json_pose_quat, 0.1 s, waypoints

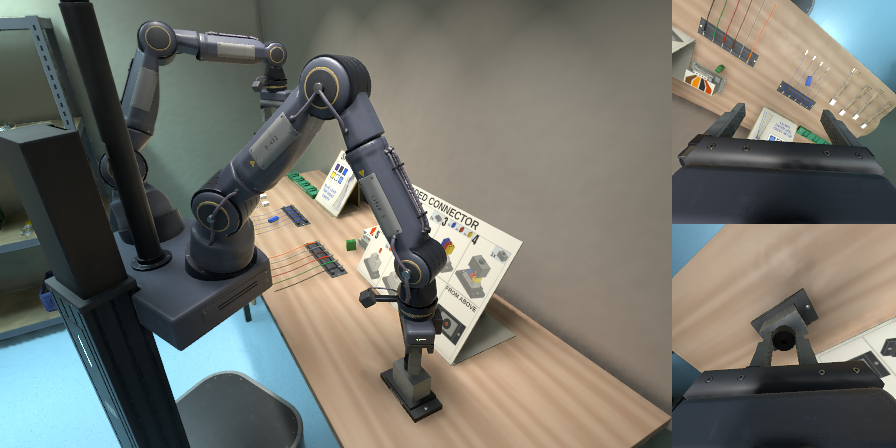R 117 -607 89, 0 1 -100, 82 57 0, 30. L 510 62 368, 0 0 -100, 0 100 0, 110. Base. Camera -399 -830 669, 71 54 -46, 59 -81 -4
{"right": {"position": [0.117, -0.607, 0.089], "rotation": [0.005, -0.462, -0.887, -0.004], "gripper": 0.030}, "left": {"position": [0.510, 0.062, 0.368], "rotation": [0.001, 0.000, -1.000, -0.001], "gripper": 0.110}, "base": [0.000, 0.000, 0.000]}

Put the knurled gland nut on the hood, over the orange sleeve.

{"right": {"position": [0.116, -0.608, 0.089], "rotation": [0.002, -0.584, -0.812, -0.003], "gripper": 0.001}, "left": {"position": [0.510, 0.063, 0.369], "rotation": [0.000, 0.000, -1.000, 0.000]}, "base": [0.001, 0.000, 0.001]}
